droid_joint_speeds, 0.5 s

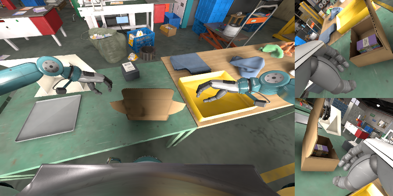R joints 61 81 -71 107 135 -43 -53, 418 -272 983, -5 41 -91, 58 75 30, 25, tips 15 27 124, 21 68 126, 4 68 125. L joints 78 66 -81 108 102 -47 -31, 464 227 976, 2 -9 -100, -45 89 -9, 32, tips 15 -23 125, 21 -70 126, 5 -70 126. Torso joints 331. Base. Head 0 54. Camera 132 1 1377, 58 0 -81, 0 -100 0

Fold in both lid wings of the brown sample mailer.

[-0.04, 0.18, -0.10, 0.37, -0.15, 0.50, 0.79, 0.71, 0.000, 0.000, 0.000, 0.000, 0.000, 0.000, 0.000, 0.000, 0.000, -0.01, 0.25, -0.09, 0.22, 0.04, 0.30, 0.59, 0.79, 0.000, -0.010, -0.002, -0.001, 0.008, -0.003, 0.000, 0.004, -0.003, 0.001, 0.000, 0.000, 0.000, 0.00, 0.00]
